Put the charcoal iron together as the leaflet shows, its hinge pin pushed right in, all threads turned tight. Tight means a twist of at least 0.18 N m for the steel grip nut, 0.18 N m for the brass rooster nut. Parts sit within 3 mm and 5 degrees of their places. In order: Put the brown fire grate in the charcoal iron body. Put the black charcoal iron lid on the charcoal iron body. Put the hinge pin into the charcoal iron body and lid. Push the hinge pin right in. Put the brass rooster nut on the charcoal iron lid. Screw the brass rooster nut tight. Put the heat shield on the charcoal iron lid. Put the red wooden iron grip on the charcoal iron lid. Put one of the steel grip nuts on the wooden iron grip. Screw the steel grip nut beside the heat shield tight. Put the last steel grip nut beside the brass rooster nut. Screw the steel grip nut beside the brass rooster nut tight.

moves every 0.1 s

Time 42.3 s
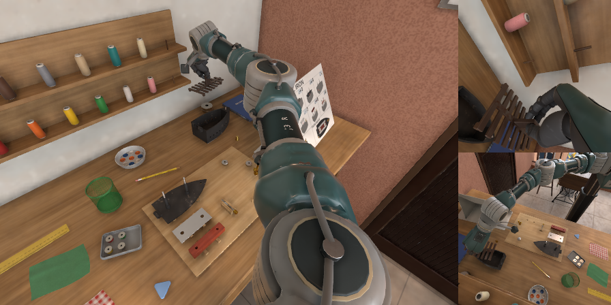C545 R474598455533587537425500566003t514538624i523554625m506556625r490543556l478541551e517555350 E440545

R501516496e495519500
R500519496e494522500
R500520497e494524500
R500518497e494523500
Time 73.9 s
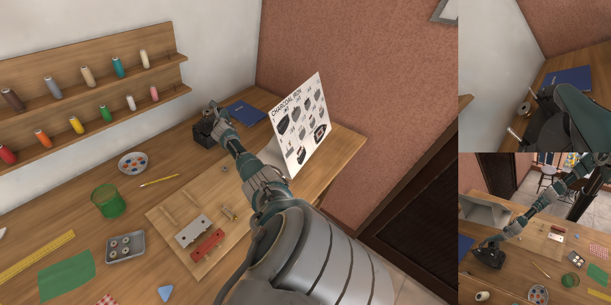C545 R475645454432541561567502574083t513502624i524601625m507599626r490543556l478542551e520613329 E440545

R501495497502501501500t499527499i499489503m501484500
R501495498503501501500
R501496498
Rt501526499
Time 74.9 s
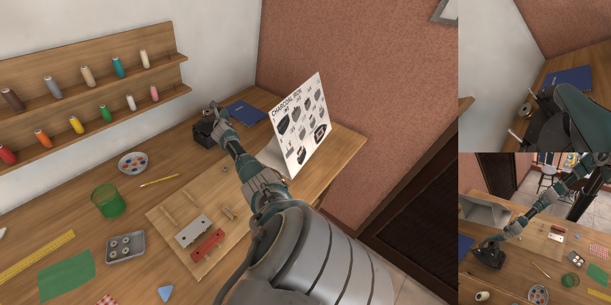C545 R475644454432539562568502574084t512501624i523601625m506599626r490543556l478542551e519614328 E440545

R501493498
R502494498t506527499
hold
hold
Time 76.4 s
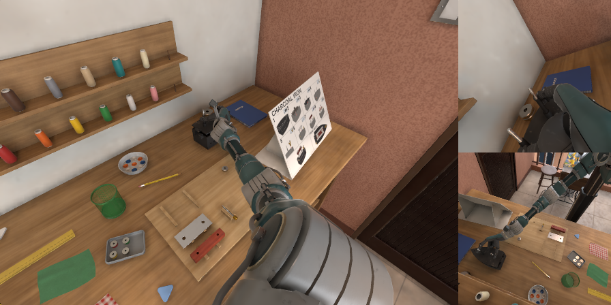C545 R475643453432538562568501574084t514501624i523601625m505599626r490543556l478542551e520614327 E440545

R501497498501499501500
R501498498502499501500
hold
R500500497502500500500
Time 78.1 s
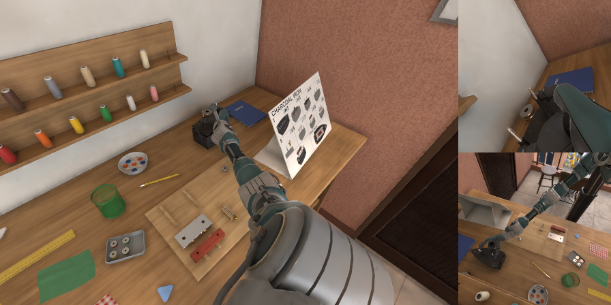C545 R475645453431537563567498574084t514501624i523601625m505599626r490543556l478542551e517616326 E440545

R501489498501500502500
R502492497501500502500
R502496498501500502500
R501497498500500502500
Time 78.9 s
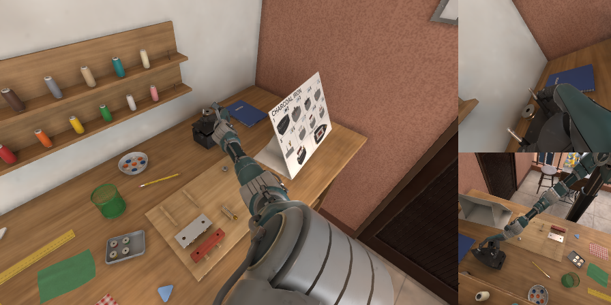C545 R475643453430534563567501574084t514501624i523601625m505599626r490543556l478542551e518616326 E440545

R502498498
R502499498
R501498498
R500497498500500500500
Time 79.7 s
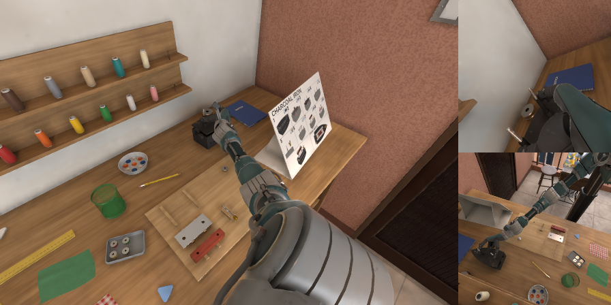C545 R475644454430534562567503574084t514501624i523601625m505599626r490543556l478542551e518615327 E440545

R500498496502500499500
R500498497502500499500
R500498497502500499500
hold
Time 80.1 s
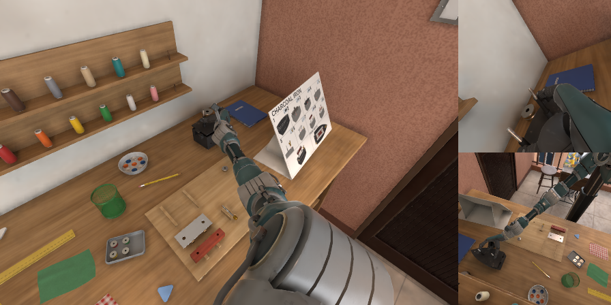C545 R475644453430534563567500574084t514501624i523601625m505599626r490543556l478542551e517616326 E440545

R501499496501501499500
R501499496501501498500
hold
R500498498501500499500t501527499m501485499
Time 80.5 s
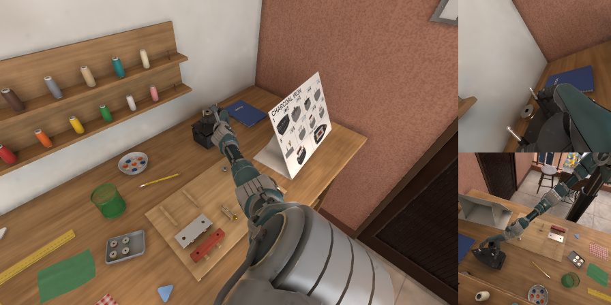C545 R475645453431534564567499574084t516501624i523601625m505599626r490543556l478542551e515617325 E440545

hold
hold
R501497497
Rt499528499i501489502
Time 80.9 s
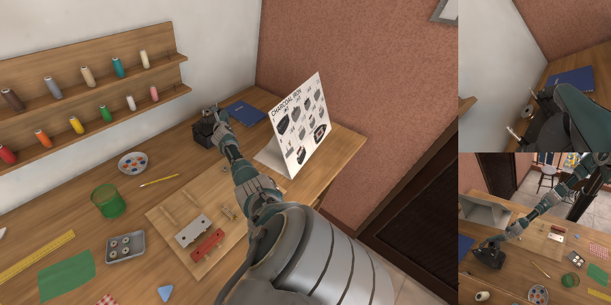C545 R475645453431534564567499574084t516501624i523601625m506599626r490543556l478542551e515617326 E440545

hold
R501497498500500500500
R501496498500500501500
R502495498499499501500
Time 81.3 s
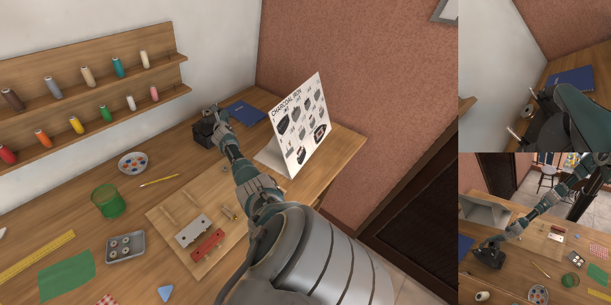C545 R475645453430534563567500574084t515502624i523601625m506599625r490543556l478542551e515616326 E440545

R502494498499499501500e510492507
R503494498499500501500e509493507
Re502495505
hold
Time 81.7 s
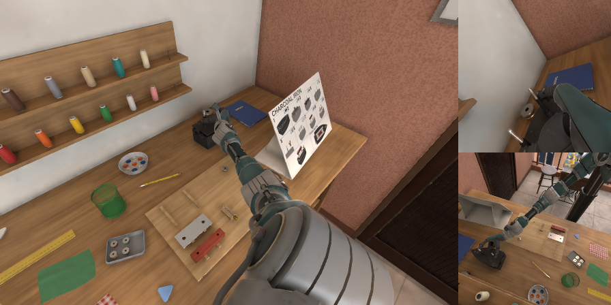C545 R475644453430534562567503574083t511502624i523601625m506599625r490543556l478542551e519615327 E440545

Rt505527499
hold
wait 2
R501496498
Rt506527499m500484500
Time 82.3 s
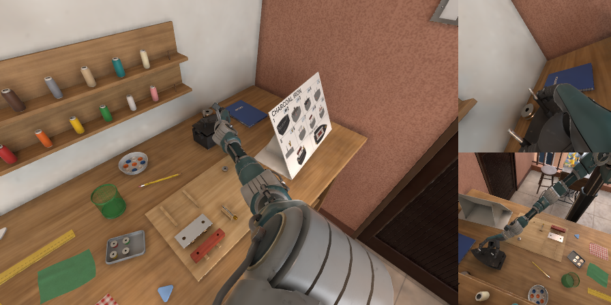C545 R475644453430534562567502574083t512502624i523601625m506599625r490543556l478542551e519615327 E440545

hold
hold
R501497497
R501498497501499499500
hold
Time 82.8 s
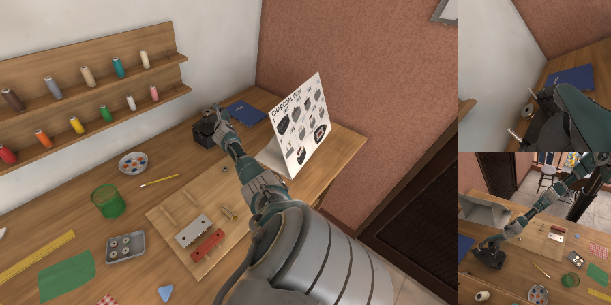C545 R475644453429534562567502575084t513502624i523601625m506599625r490543556l478542551e519615327 E440545

R501498497
R501498497
hold
R501499497501500499500
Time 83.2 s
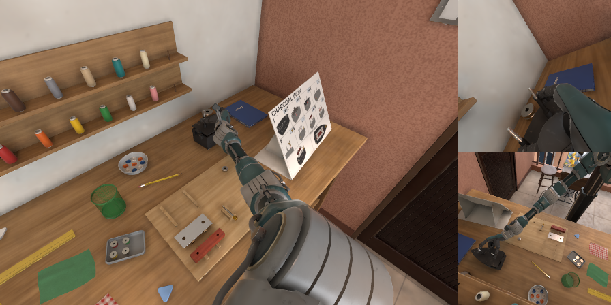C545 R475645453429534562566501575083t514502624i523601625m505599625r490543556l478542551e519615327 E440545

hold
hold
hold
R501495498500501501500
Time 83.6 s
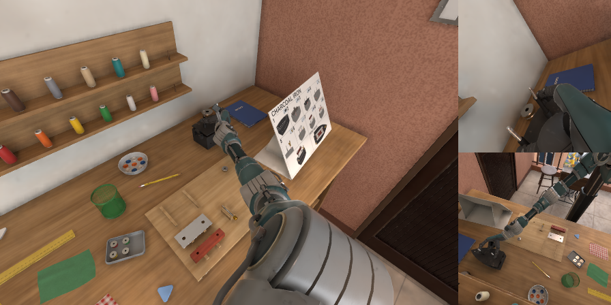C545 R475645453429534562566501575083t515502624i523601625m506599626r490543556l478542551e519615327 E440545

R501493498499501502500
R501493498499501501500
R501494498500501500500
hold
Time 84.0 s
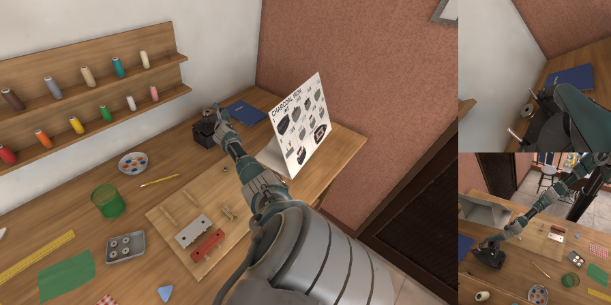C545 R475644453429534562567503574083t514502624i523601625m505599626r490543556l478542551e519615327 E440545

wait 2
R501497497
R501497497501500499500
R501498497
R500498497
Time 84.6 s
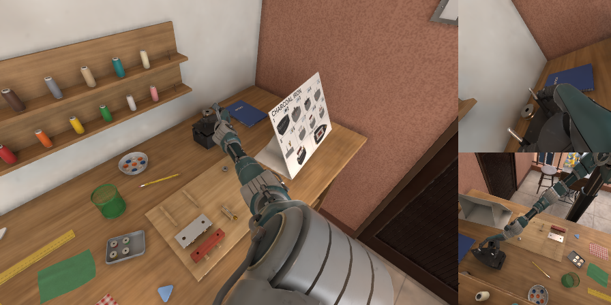C545 R475644453430534563567502574083t514502624i523601625m505599626r490543556l478542551e519615327 E440545

R501498497501500499500
R501498497
R501498497
R501498497501501500500
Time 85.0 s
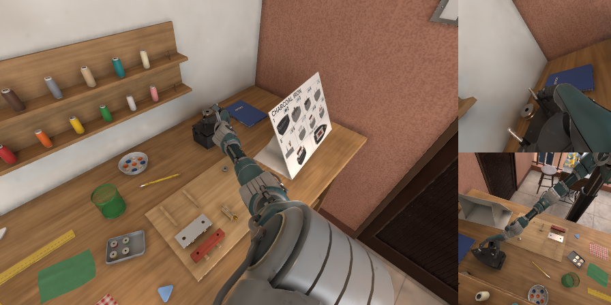C545 R475645453430534563567501574083t514502624i523601625m505599626r490543556l478542551e518616326 E440545

hold
hold
hold
R501497497500500499500
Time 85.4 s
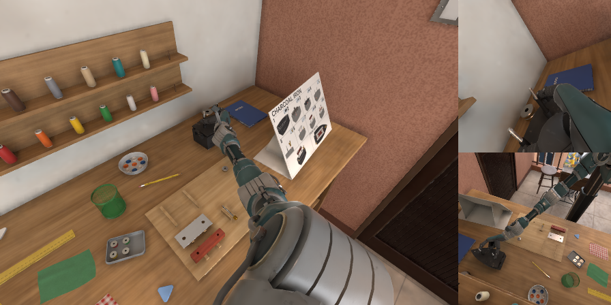C545 R475645453430534563567500574083t513502624i523601625m506599626r490543556l478542551e517616326 E440545

R500498497500500498500
R500499497500500497500
R500499497500500497500
R500499497
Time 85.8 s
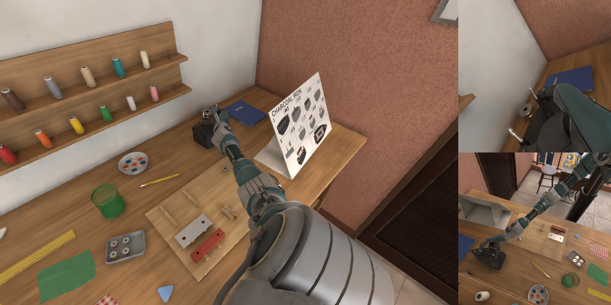C545 R475646453431536563567498574083t513502624i523601625m506599626r490543556l478542551e517616326 E440545

R501499497500500498500
R501499497
R501498497t506527499i500489502
hold
hold
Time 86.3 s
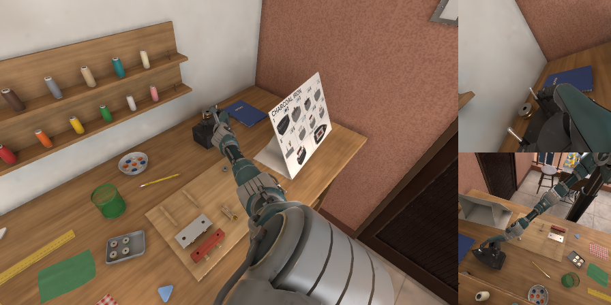C545 R475647453432537563567497574083t515502624i523601625m506599626r490543556l478542551e516616326 E440545

hold
R501498498t502514500i500495501m500492500
Rt499500500i500500501m500500501
Rt500499500i500501500m500501500
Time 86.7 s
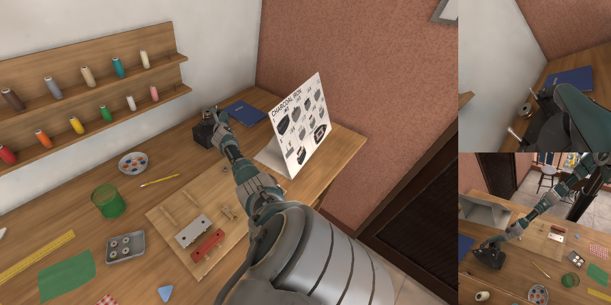C545 R475647453432537563567497574087t514500624i522603625m505600626r490543556l478542551e516616326 E440545

Rt500499500i500501500m500502500
Rt501499500i500501500m500502500
Rt501498500i500502500m500503500
Rt501490499i501503499m500504500r500499502l501498502
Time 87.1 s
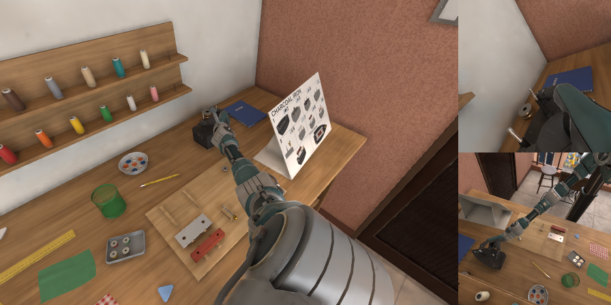C545 R475647453432537563567497574092t515498624i523606624m505603626r490543556l478542551e516616327 E440545

Rt500488498m501503499r500498506l500499503
Rt500492499r500499505l501498506
Rm501501500r500499503l500499504
Rm500501500r500500502
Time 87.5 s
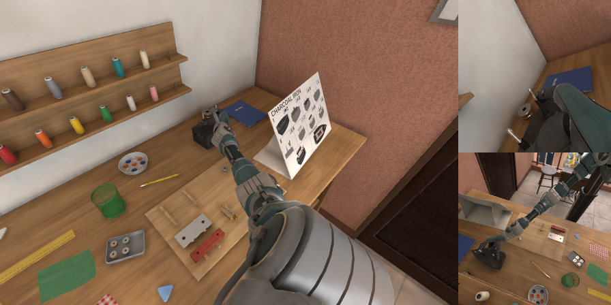C545 R475647453432537563567497574096t515488623i524606624m506606625r490541562l478540557e515616327 E440545

Rr500500502l500500502
Ri501501500r500500503
hold
Rr500500502l500500501
Rr500500502
Ri499500500r500499501l500500501
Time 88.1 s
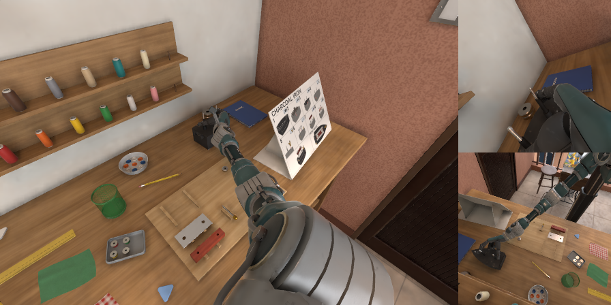C545 R475647453432537563567497574096t515488623i524607624m506606625r490541566l478540559e515616327 E440545

Ri499499500
Rl501499501
hold
hold
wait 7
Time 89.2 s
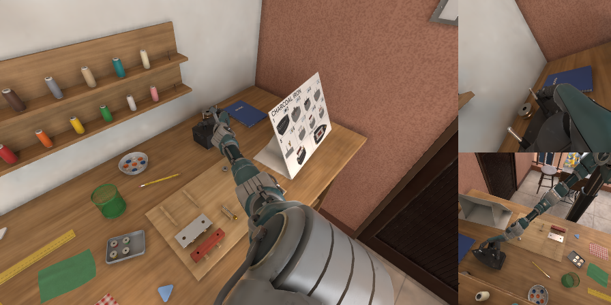C545 R475647453432537563567497574096t515488623i524606624m506606625r490540566l479539560e516616327 E440545

R503497496
R506495493
R511492488
R515488484
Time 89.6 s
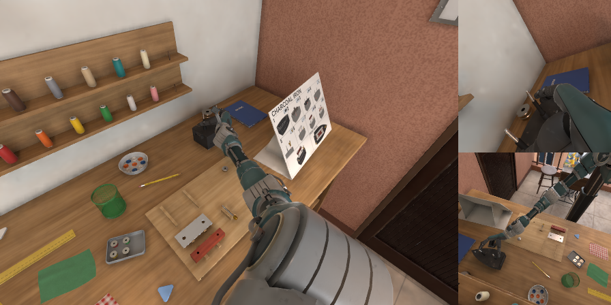C545 R477646451432537563567497574096t515488623i524606624m506606625r490540566l479539560e521617325 E440545

R517481483
R515471485
R510467488e532491501
R505470492e524489504
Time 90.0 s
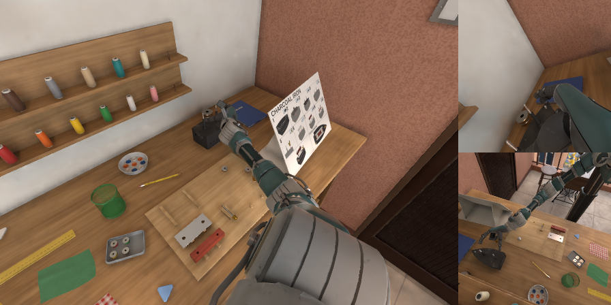C545 R483635446432537563567497574096t515488623i524606624m506606625r490540566l479539560e535617322 E440545

R502480496
R501490498
hold
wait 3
R500500498
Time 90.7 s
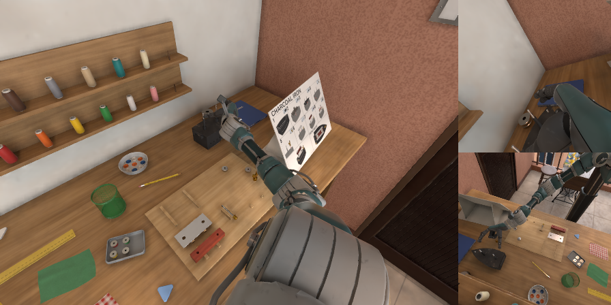C545 R483631445432537563567497574096t515488623i524606624m506606625r490540566l479539560e539615323 E440545

R499500499
hold
hold
R501499498
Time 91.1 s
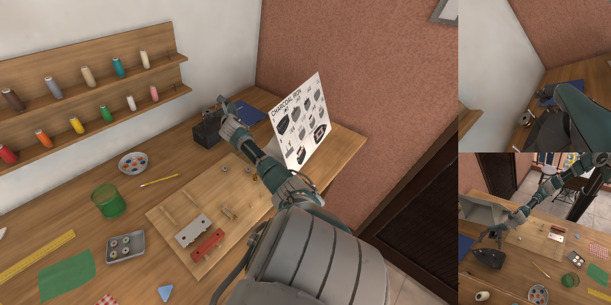C545 R483631446432537563567497574096t515488623i524606624m506606625r490540566l479539560e538615323 E440545

hold
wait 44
Rm500499500
Ri497500500m499485500
Ri494500500m499453485
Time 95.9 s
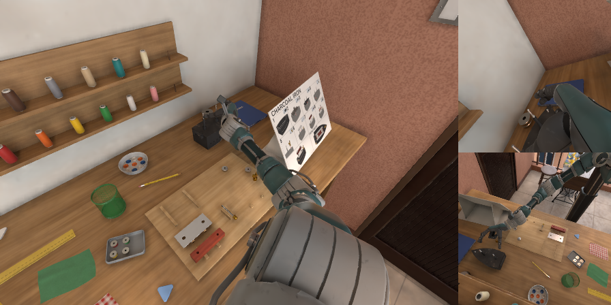C545 R483631446432537563567497574096t515488623i522606624m506597625r490540566l479539560e538615323 E440545

Ri493500500m499445465
Ri494499500m501458453
Ri497499500m500482465
Rm501495483
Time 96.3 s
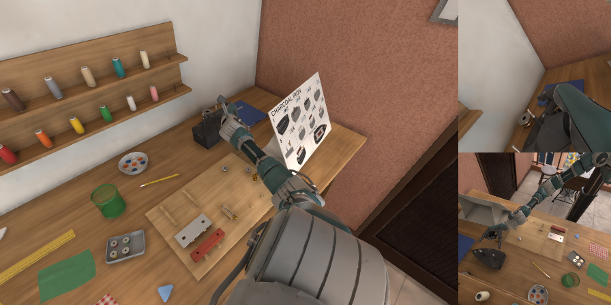C545 R483631446432537563567497574072t515488623i515605624m506544578r490540566l479539560e538615323 E440545

Rm501499494
hold
Rm500500499
hold
R500492497t500510501i500495501
R500481495499500499500t500516501i500489501
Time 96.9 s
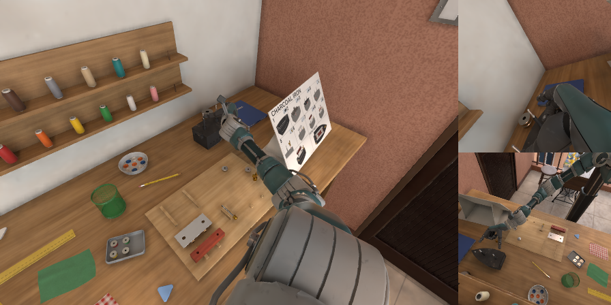C545 R483631446432537563567497574071t515488623i515604624m506544574r490540566l479539560e538615323 E440545

R500475489496499496500t500515501i500488501
R500480480492498492500t500513500e529475510
R499488472488497488500t500513500i500492499
R498493468487496485500t500514500i500490499
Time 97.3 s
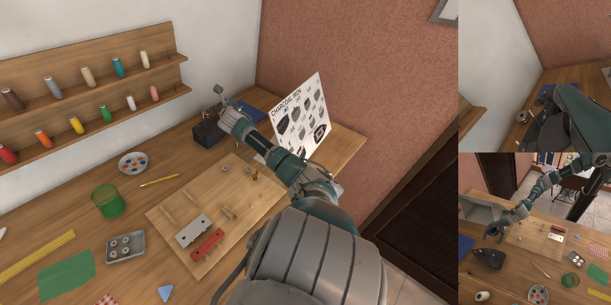C545 R483624440434547559566498575045t515507624i515590626m506544574r490540566l479539560e549607326 E440545

R497496467486496484500t500512500i500490500
R498498467486496484500t500510500i500488500
R498498467487496484500t500508500i500488500e512474510
R499497467487496484500t500507500i500488500e509474510
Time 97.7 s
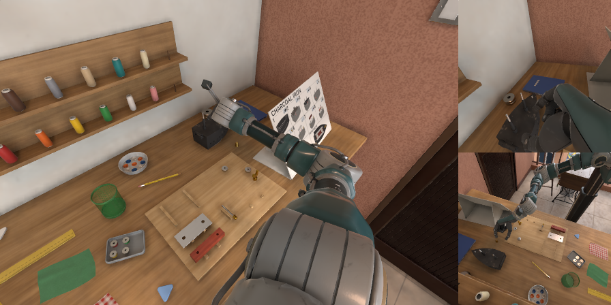C545 R482623426446572543561498579022t515522624i515574625m506544574r490540566l479539560e555597329 E440545

R499497467487497484500t500501499i500496499e505475511
R499497467487497484500t501510498i501489498m500500498r500501498l500501498e502476511
R498497467487496483500t500502500i499498500m500499500r500501500l500501500
R499497468487496483500t500505499i500494499m500500499l500500499
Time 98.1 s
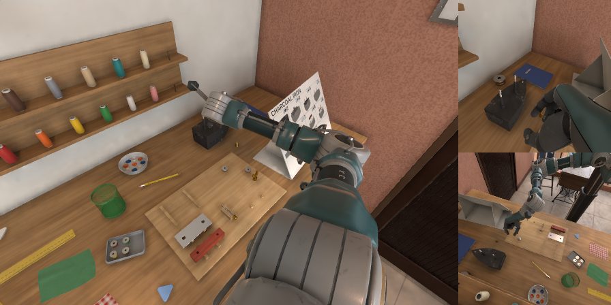C545 R482623412462589527557499582009t515530623i516564624m506543573r490540565l479540559e557588333 E440545

R499497468488497483500t499497501i499502501m500500501r500500501l500499501
R499498468488497483500t500504499i500495499
R498498469489497484500t501511497i502489497m500500497r500500497l500500498
R499498471489497485500t500498501i500502501m500500501r499500500l500500501
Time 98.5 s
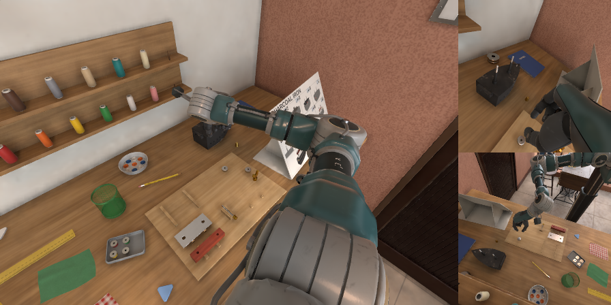C545 R482623399483598511553499585004t515533623i516560624m506543573r490540565l479539559e553581338 E440545

R499498475491497487500r500500501l500500501
R500498479493497489500r500500502
R500499485495498492500i499503500
R500499492
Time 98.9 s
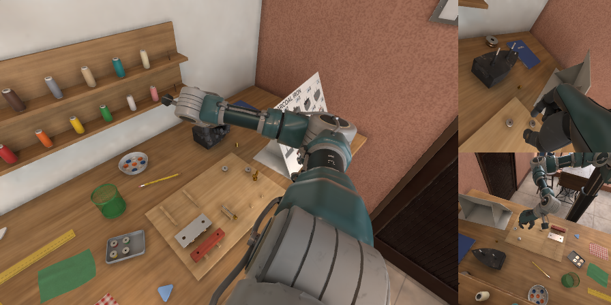C545 R483623390499600501549500587012t515528625i515566626m506543575r490540566l478539560e549581340 E440545

hold
hold
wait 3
R500500499
hold
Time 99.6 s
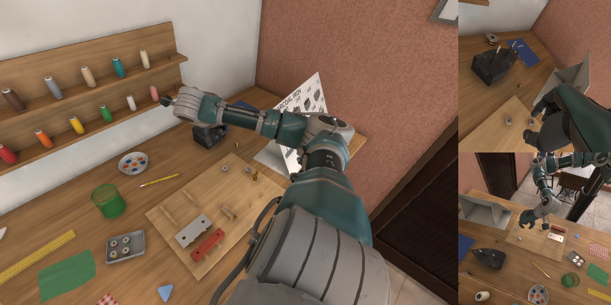C545 R483623390500600500549500587012t515527625i515566625m506543575r490540566l478539560e549581340 E440545

hold
hold
B499503498
B498513491
B496527481
